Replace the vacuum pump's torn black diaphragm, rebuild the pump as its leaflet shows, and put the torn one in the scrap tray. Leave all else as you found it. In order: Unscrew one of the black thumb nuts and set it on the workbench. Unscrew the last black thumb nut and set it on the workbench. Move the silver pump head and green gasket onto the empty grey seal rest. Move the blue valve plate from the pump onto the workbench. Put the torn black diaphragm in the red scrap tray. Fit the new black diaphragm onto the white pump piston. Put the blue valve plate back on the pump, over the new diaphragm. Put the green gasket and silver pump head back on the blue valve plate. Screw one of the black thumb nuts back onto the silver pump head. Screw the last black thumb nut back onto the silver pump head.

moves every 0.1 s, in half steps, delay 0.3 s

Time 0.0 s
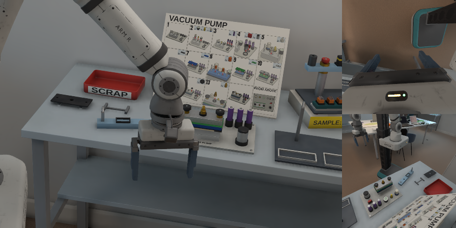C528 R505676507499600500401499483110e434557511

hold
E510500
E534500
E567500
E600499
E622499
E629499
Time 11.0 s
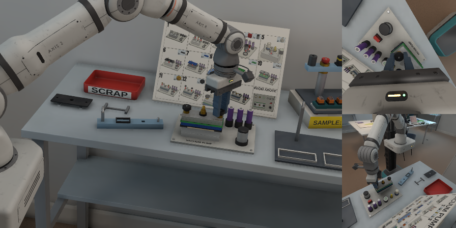C528 R548696622499600500447500415024e474599580

R502498499499472498500
hold
hold
R502498499499502498514
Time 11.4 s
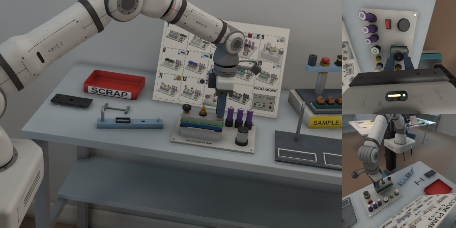C528 R548696622499600500499500400024e474599580

R502498499499512498511
R500498500502552499500
R498500501502596499500
R500500500500618500500
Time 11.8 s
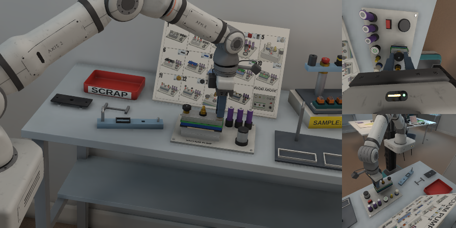C528 R548695622500600500496500400035e474599580

R500500500500622500500
R500500500502622499500
R499500498502622499500
R500498500501622502500
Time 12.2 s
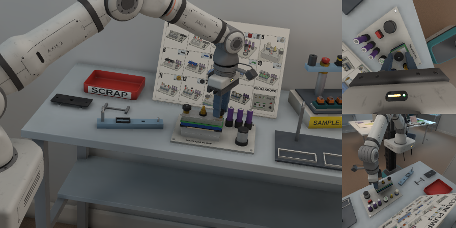C528 R548696622500600500427500431035e474599580

R500500500501622502500
R500500500500622500500
R500500500502622499500
R500498500502622499500
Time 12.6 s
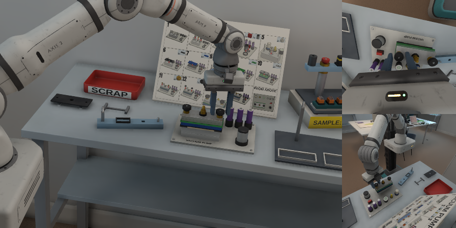C528 R548696622500600500401500513035e474599580

R499500498503622501500
R500500500501622502500
R500500500501622502500
R500500500502622499500
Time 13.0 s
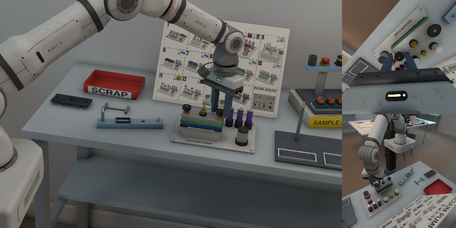C528 R548696622500600500447500585035e473598580

R500500500502622499500
R500498500502622499500
R500500500501622502500
R500500500501622502500
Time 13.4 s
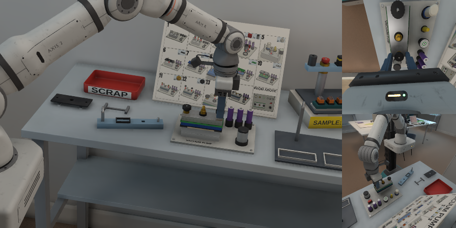C528 R548696622500600500532500595035e473598580

R500500500502622499500
R500500500502622499500
R498498501502622499500
R500498500501620502500
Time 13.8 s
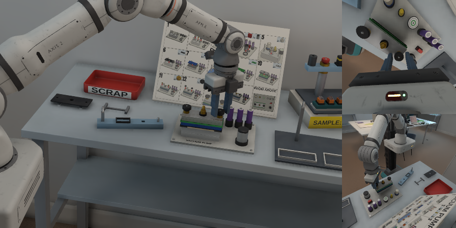C528 R548696622500600500594500535035e474599580

R500500500501608502484
R500500500500570500500
R500500500500520500500
R500498500500458500500
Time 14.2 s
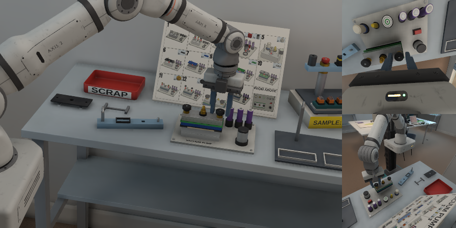C528 R548695622500600500588500453035e474599580

R500500500500406500500
R500500500499382498500
R500500500499378498500
R500500500499378498490
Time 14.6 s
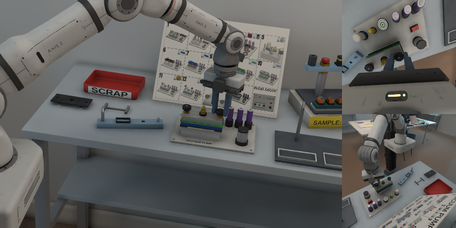C528 R548695622500600500596500472025e474599580

R500500500500378500500
R499500498497378499500
R499500498497378499500
R499500498498378501500
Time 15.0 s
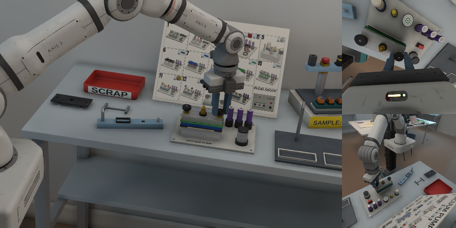C528 R548695622500600500582500557025e474599580

R500500500498378501500
R499500498497378499500
R500500500497376499500
R499498498497376499500
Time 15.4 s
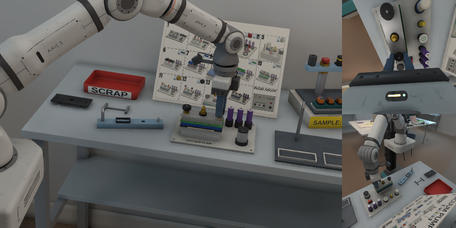C528 R548695622500600501508499600025e474598580

R499498498497378499500
R500498500497378499500
R500498500497378499500
R500498500497378497500
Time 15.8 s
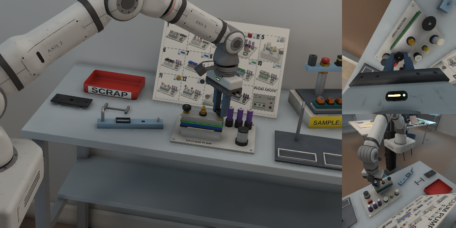C528 R548695622499600501428499569025e474598580

R500498500499378498500
R500498500499378498500
R500498500499378498500
R500498500499378498500
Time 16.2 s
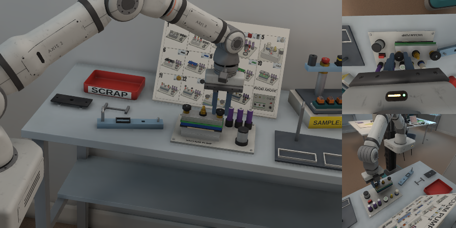C528 R548695622499600500401499488025e474599580

R500498500499378498500
R500498500500378500500
R500498500500386500500
R500498500500426500500
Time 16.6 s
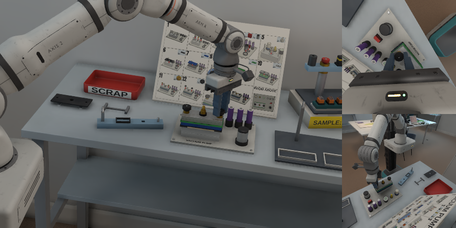C528 R548695622500600500447500415025e474599580

R500498500500470500500
hold
hold
hold
